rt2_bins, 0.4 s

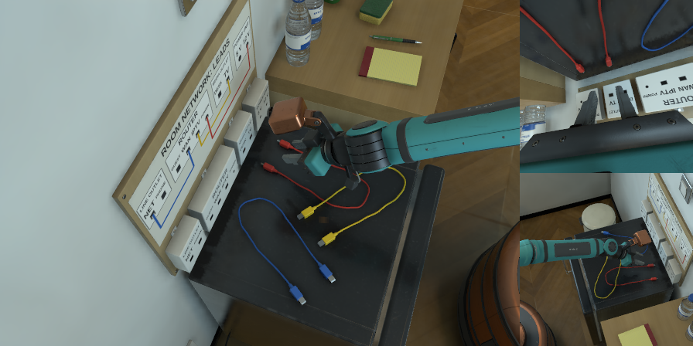R 883 -10 110, 71 -22 -67, 28 96 -1, 34. Camera 756 530 976, 19 -47 -86, -96 -27 -6

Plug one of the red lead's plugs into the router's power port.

0 135 129 117 129 127 128 177
